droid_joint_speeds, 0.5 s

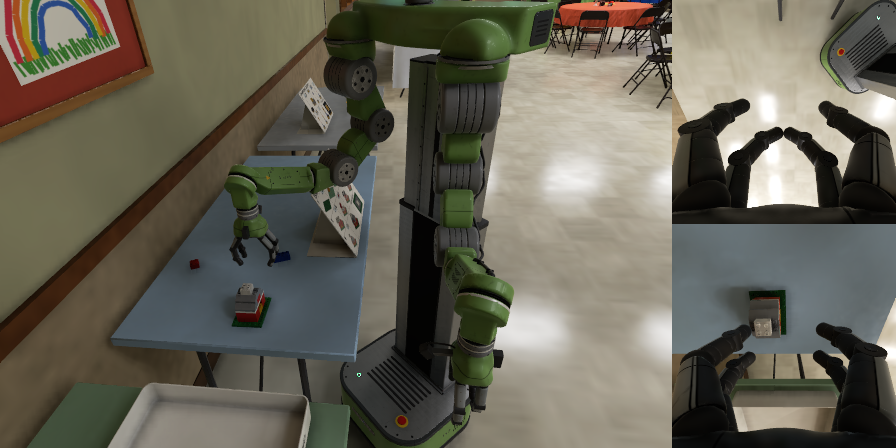R joints 1 -27 66 67 130 134 -9, 444 -206 968, 1 0 -100, -74 67 -1, 72, tips 18 -44 147, 18 44 147, -18 44 147, -18 -44 147. L joints 46 -9 33 92 110 160 107, 334 463 976, 0 0 -100, -72 -69 0, 76, tips 18 46 147, 18 -46 146, -18 -8 147, -18 8 147. Torso joints 839. Base. Camera 770 716 1680, -47 -70 -54, -81 58 -6

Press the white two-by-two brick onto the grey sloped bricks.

[0.00, -0.13, 0.11, 0.07, -0.07, 0.10, -0.07, 0.43, 0.000, 0.000, 0.000, 0.000, 0.000, 0.000, 0.000, 0.000, 0.000, 0.000, 0.000, 0.000, 0.00, 0.00, 0.00, 0.00, 0.00, 0.00, 0.00, 0.39, 0.000, 0.000, 0.000, 0.000, 0.000, 0.000, 0.000, 0.000, 0.000, 0.000, 0.000, 0.000, 0.000, 0.000, 0.000, 0.000]
